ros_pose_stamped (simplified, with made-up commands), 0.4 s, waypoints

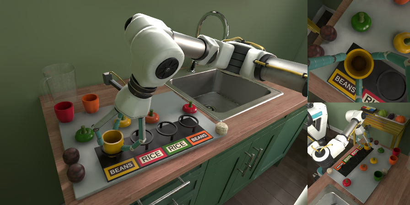R 437 192 71, 33 23 -91, 11 -97 -20, 58, tips 0 -35 199, 31 17 199, -30 18 199. Camera 54 297 444, 73 -43 -53, -48 -88 6
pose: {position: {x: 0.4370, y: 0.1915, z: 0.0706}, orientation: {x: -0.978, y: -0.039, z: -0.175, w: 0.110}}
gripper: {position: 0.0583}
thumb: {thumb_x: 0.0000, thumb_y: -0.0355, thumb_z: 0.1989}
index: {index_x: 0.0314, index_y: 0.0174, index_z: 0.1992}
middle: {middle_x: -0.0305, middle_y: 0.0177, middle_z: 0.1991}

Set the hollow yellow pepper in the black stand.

pose: {position: {x: 0.4375, y: 0.1912, z: 0.0699}, orientation: {x: -0.978, y: -0.039, z: -0.175, w: 0.110}}
gripper: {position: 0.0717}
thumb: {thumb_x: 0.0000, thumb_y: -0.0437, thumb_z: 0.1989}
index: {index_x: 0.0383, index_y: 0.0215, index_z: 0.1993}
middle: {middle_x: -0.0382, middle_y: 0.0224, middle_z: 0.1990}
